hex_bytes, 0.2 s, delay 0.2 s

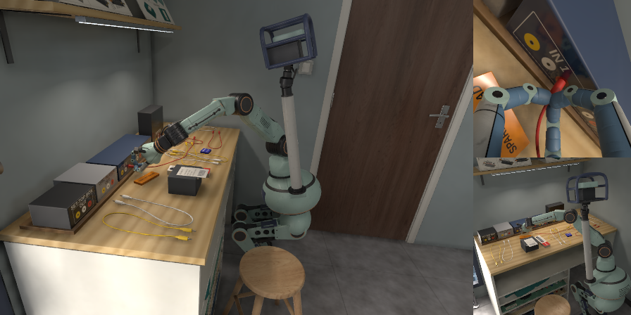R -394 525 1079, -73 67 14, -16 -37 91, 0, tips 0 -9 133, 3 3 130, -9 7 134. Base. Camera 569, 3 39 92, 100 -7 0

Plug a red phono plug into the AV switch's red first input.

7D27F07B57FA80C801F868008008008008008008008008008058017FE
